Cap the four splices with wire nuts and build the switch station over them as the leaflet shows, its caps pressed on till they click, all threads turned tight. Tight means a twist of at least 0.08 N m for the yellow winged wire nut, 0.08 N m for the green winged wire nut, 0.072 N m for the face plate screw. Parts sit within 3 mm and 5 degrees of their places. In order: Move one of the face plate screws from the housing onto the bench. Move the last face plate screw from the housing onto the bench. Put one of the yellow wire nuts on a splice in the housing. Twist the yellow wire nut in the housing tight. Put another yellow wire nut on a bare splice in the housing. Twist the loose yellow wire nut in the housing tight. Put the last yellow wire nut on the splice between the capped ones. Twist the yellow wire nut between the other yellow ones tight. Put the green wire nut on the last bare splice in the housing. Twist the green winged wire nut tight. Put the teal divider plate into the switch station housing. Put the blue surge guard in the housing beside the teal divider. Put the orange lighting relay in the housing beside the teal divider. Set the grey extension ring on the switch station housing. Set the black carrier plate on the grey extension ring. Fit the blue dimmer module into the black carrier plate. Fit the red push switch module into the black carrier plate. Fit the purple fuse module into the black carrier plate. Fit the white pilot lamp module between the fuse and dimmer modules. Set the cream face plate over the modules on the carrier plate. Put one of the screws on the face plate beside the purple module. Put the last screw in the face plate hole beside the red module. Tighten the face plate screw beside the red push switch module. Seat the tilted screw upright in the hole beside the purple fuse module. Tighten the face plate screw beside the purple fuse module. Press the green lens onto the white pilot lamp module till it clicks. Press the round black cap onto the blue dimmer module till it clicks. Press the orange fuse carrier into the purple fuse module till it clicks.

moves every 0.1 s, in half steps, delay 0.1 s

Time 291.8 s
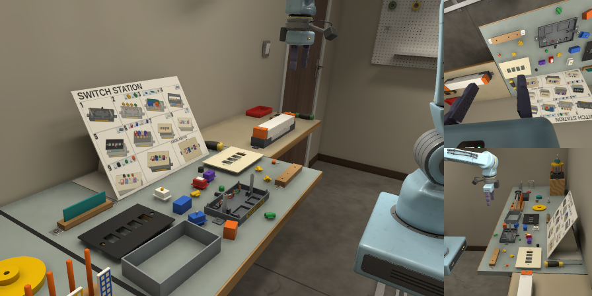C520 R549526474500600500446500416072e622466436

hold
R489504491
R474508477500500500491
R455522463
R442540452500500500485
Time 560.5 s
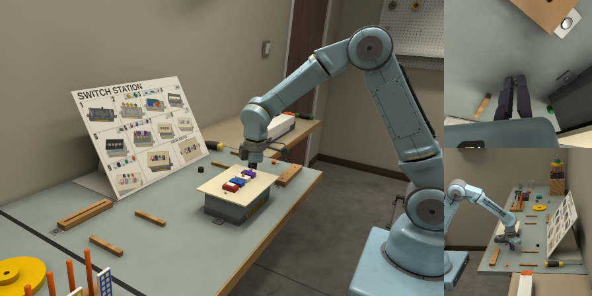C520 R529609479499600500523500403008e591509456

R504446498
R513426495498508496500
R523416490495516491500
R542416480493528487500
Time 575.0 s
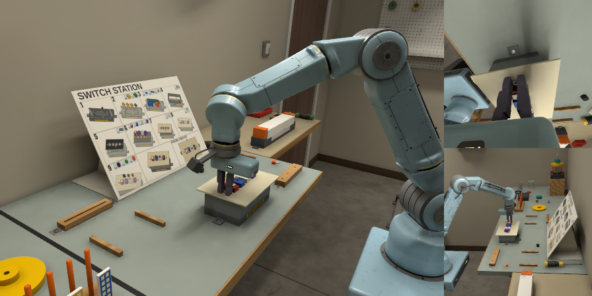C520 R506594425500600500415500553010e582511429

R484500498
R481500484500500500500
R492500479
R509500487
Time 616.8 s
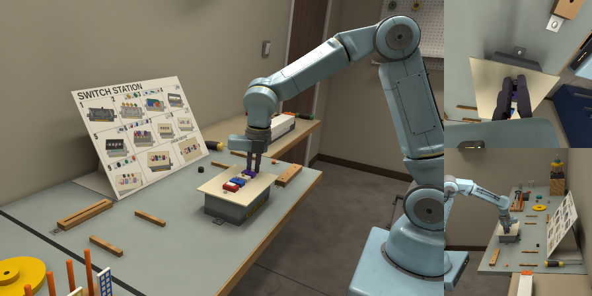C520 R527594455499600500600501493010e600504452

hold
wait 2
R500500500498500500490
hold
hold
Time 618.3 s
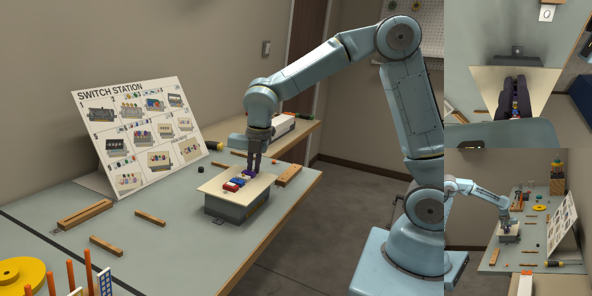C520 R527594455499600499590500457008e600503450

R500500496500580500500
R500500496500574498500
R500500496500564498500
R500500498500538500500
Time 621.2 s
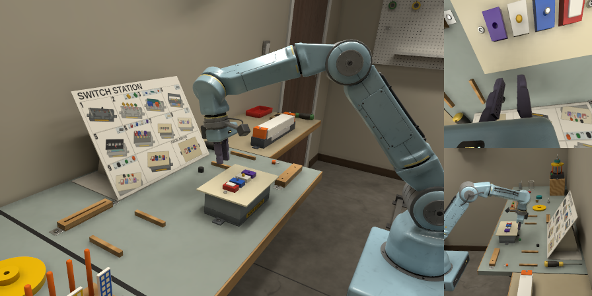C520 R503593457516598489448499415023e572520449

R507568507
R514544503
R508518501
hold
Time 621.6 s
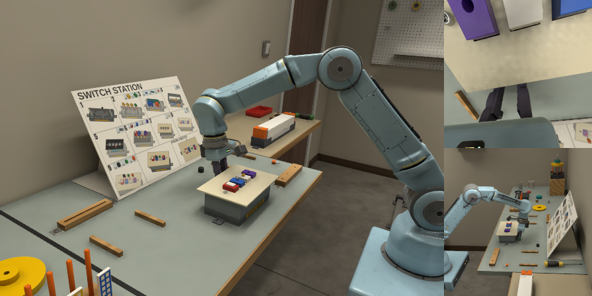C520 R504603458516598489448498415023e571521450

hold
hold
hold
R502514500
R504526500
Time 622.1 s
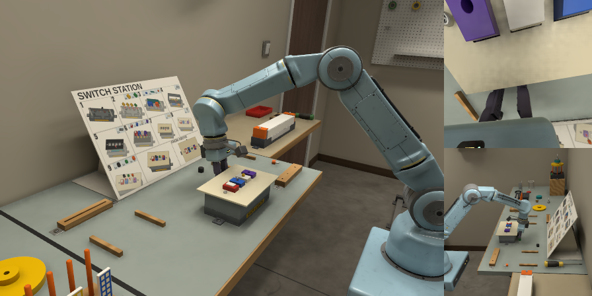C520 R504604458515598489448498415023e571521450

R504532500502500500500
R504528498502500500477
R502518498
hold
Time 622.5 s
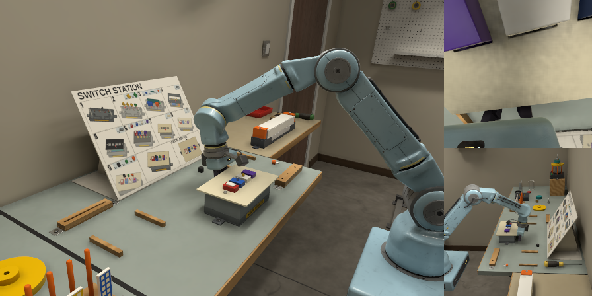C520 R505610457516598490448499415015e569522451

hold
hold
hold
R500498500
R500490500
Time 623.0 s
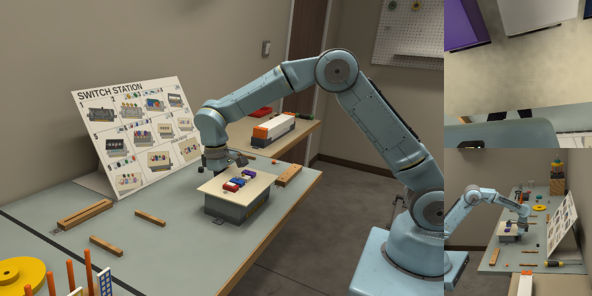C520 R505610458516598490448499415014e569523451

R498478500
R490460499500496500500
R482442496500490502500
R481428488502464502500
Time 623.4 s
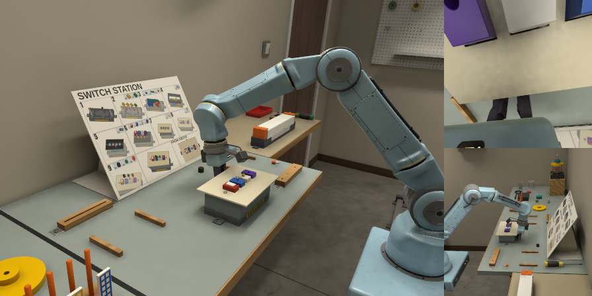C520 R504603457516598490450499414014e571521450

R484422480502436504500
R490436475502422502500
R501452474502416500500
R509468469502414498500
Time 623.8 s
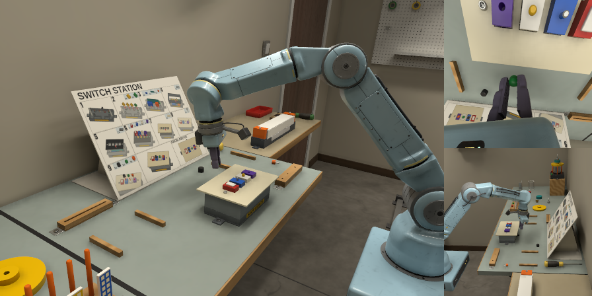C520 R501589453516599499495500400014e573519447

R522478464500418496500
R549488455500440496500
R573500451500468498500
R578508463500486500500
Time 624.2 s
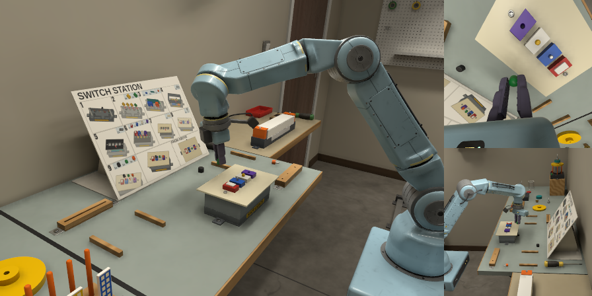C520 R509585445516598508545500411014e582512443

R566512484
R538510498
hold
hold
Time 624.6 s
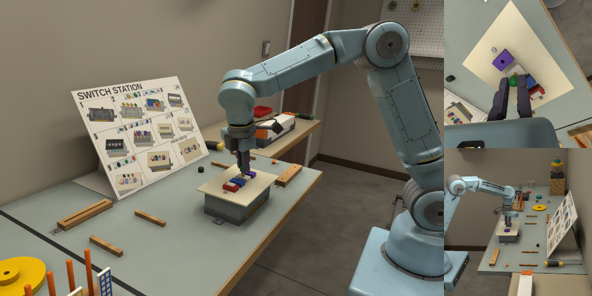C520 R520587441516598509548500412014e589507441

hold
hold
R500506500500500498500
R502510500500500496500
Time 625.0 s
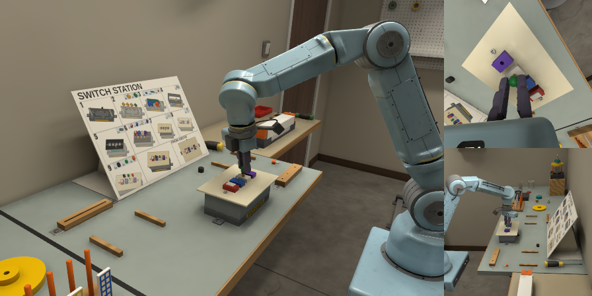C520 R520587441516598509548500412014e588507441

R502512500
R500512500
hold
hold
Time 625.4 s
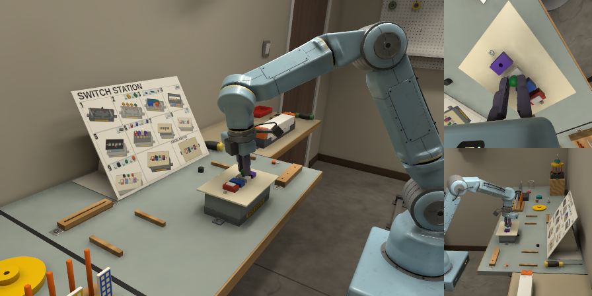C520 R520589441517598509548499412014e587508442

hold
hold
R500504500
R500506500
R500510500
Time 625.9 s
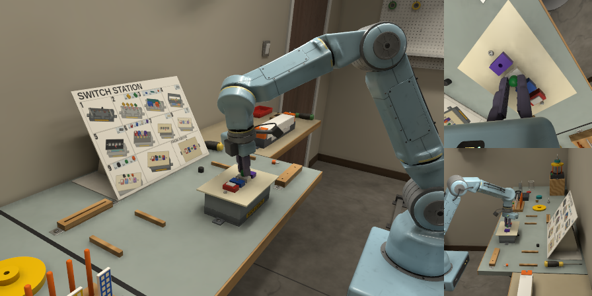C520 R520590441517598509548499412014e587508442

R500514500
R502518500
R502522500
hold
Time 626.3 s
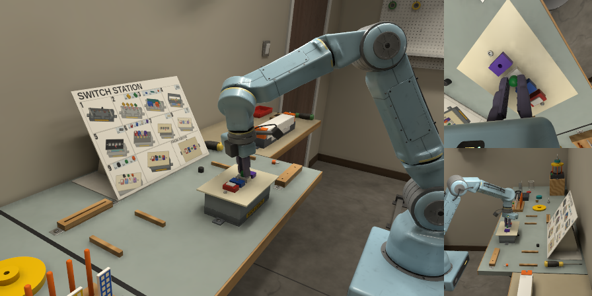C520 R520590441517598509548500412014e587508442

hold
hold
R502512500
R500504500
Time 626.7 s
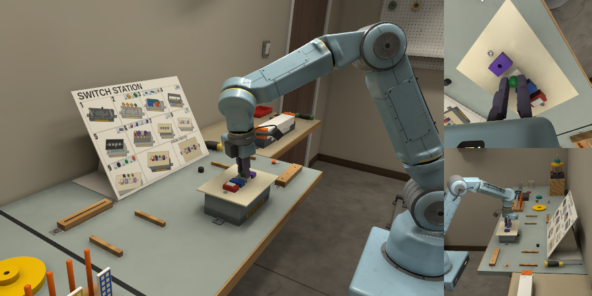C520 R520590441517598509548500412014e587508442

R500500500
R500496500
hold
hold
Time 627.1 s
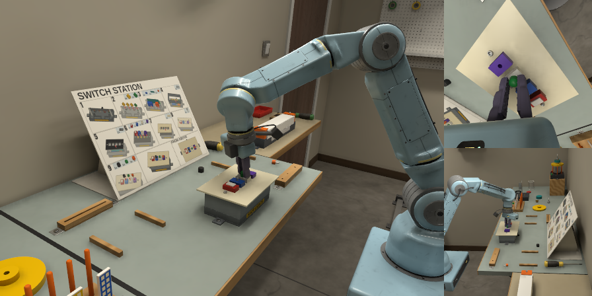C520 R520590441517598509548499412014e587508442

hold
R500498500
R500498500500500500510
R500500500500500500507
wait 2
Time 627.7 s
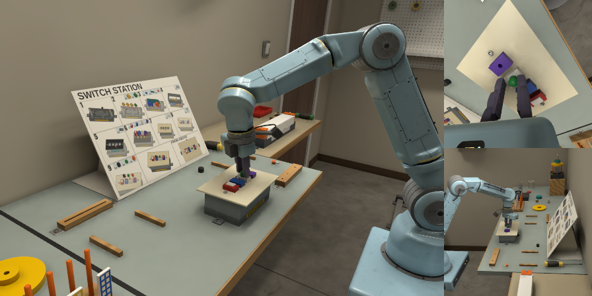C520 R520590441517598509548500412021e587508442

R500498500
R500488498
R500478498
R498470496
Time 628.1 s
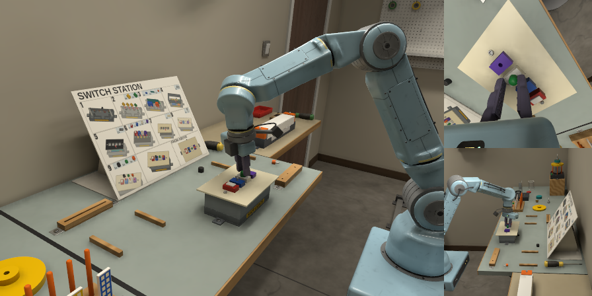C520 R520588441517598509548499412021e588508441

R496468502
R486476521500506502500
R471488545500512504505
R457504568499520508500
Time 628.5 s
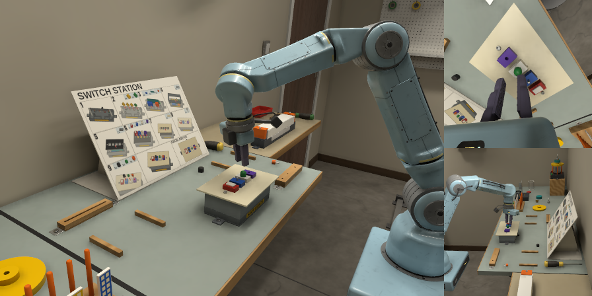C520 R517582445516598508544500410023e587508443

R446516583499528512500
R443524589499530512500
R443530589499530512500
R443534591499532512500
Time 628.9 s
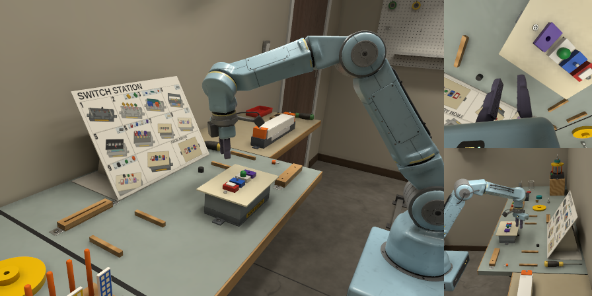C520 R505587464509599504524502403026e579515451

R445538589497532512500
R448546583497528510500
R452552580497526510500
R462554559497518508500
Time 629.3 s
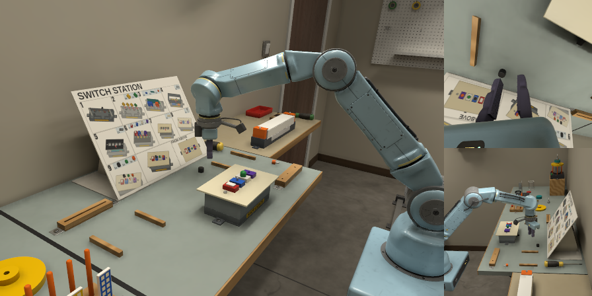C520 R493597482503600500502500400026e569526461

R476550538500510504500
R488530515
hold
hold
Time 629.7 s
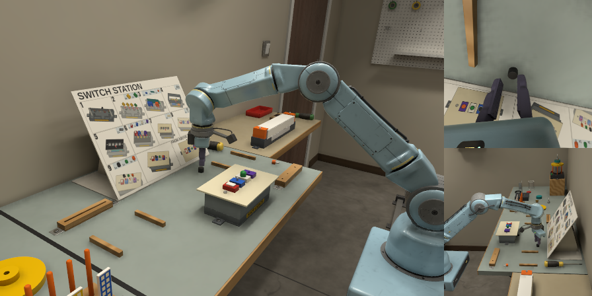C520 R490604487501600500497500400026e565532464

hold
hold
R500510500
R500522498500502500500
R500528498
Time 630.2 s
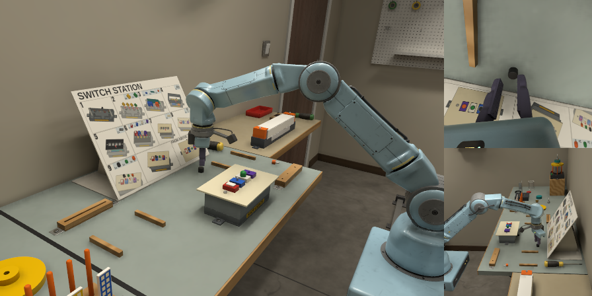C520 R490605487501600500497500400026e565532464

R500524498498500500474
R500516500
hold
hold
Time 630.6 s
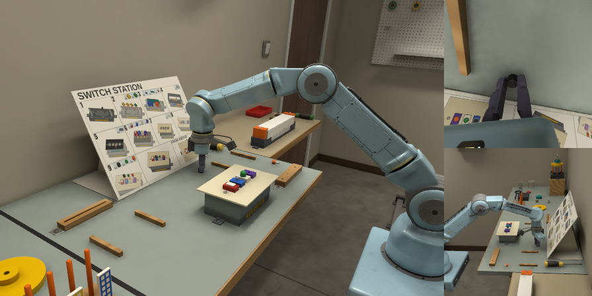C520 R490609487501600499497499400018e565533465

hold
hold
R500500500
R500492500
R500480498500502500500
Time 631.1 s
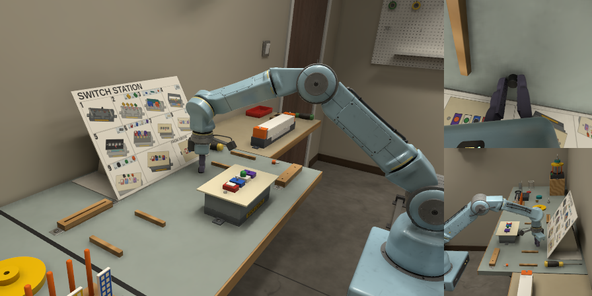C520 R490609487501600499497499400017e565533465

R505462486502510500500
R511450471502522500500
R521444446500546500500
R531448431500570500500
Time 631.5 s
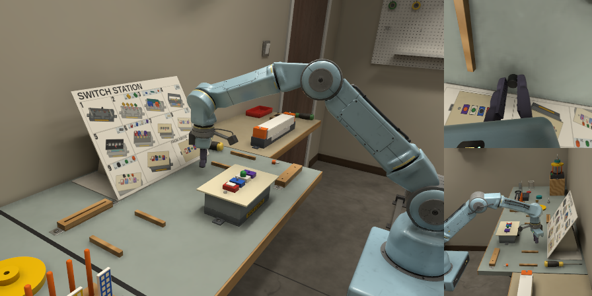C520 R492600482501600500484500401017e568526459

R536454423500582500500
R536462423500586500500
R534470425500584500500
R532472425500584498500
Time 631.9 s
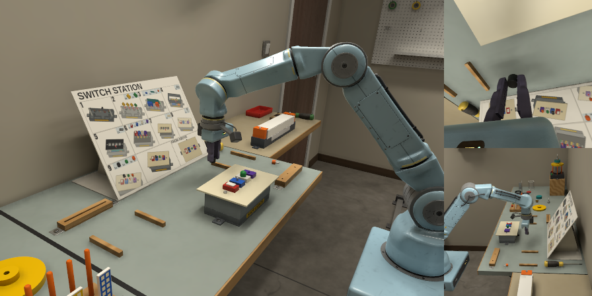C520 R499591466500600500430500428017e577515446

R532476425500584498500
R534478423500586500500
R536480423500586500500
R533486427500580500500
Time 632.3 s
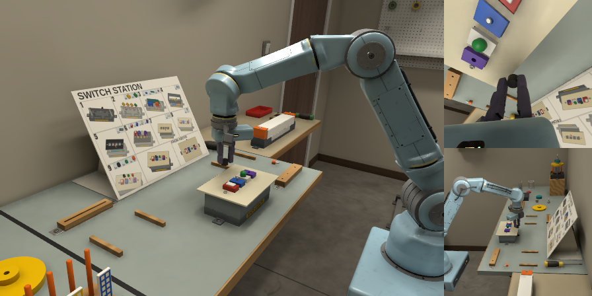C520 R507586449500600500401500484017e585509434

R529498434500566498500
R523504446500548498500
R513504469500526500500
hold
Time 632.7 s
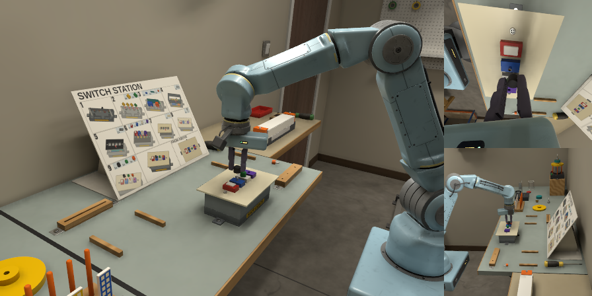C520 R513585436501600500404501528017e589506428

hold
hold
hold
R496506498494500497500
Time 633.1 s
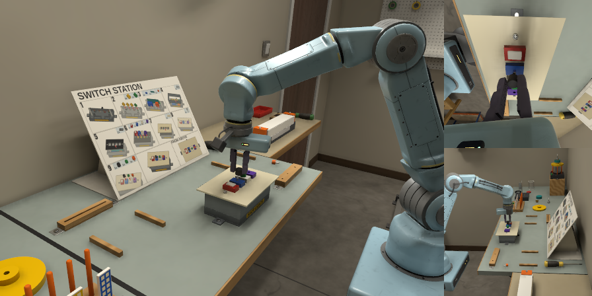C520 R513585436501600500404501529017e589506428

R494512495490502495500
R496514496492500497500
R500512498
hold
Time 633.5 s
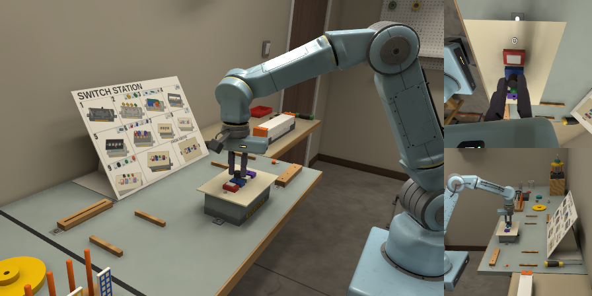C520 R512587435502600495404504529017e587507429

R500506500
hold
hold
R500504500
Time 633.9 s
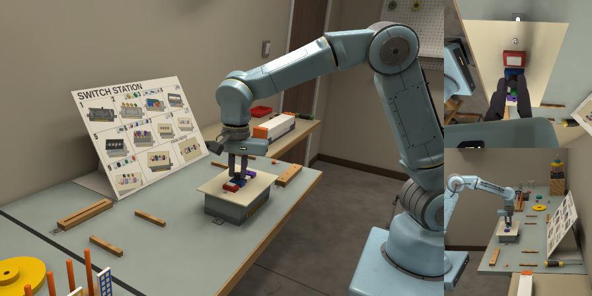C520 R512588435502600495404504529017e587508429

R500510500
R500514500
R500514500
R500518500
